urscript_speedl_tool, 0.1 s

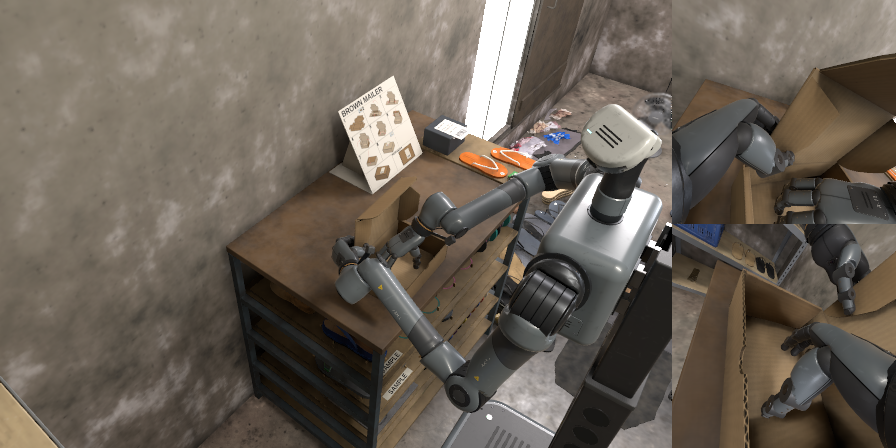R 180 1232 1136, -2 100 1, -95 -2 -33, 86, tips 17 -4 124, 28 97 124, 6 100 124, -17 97 121. L 65 1126 1132, 55 42 72, 79 0 -61, 4, tips 16 -33 122, 24 -53 124, 6 -54 123, -14 -60 120. Base. Camera 1249, 0 68 73, 100 0 0

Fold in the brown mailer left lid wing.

speedl(in_tool([-0.007, 0.050, -0.145, -0.20, -0.14, -0.01]), a=5) # right
rq_move(38) # right
set_thumb([-0.009, 0.003, 0.003]) # right
set_index([0.000, 0.000, 0.000]) # right
set_middle([0.000, 0.000, 0.000]) # right
set_ring([0.000, 0.000, 0.000]) # right
speedl(in_tool([0.000, 0.000, 0.000, 0.00, 0.00, 0.00]), a=5) # left
rq_move(255) # left
set_thumb([0.000, 0.000, 0.000]) # left
set_index([0.000, 0.000, 0.000]) # left
set_middle([0.000, 0.000, 0.000]) # left
set_ring([0.000, 0.000, 0.000]) # left
set_base([0.000, 0.000, 0.00])
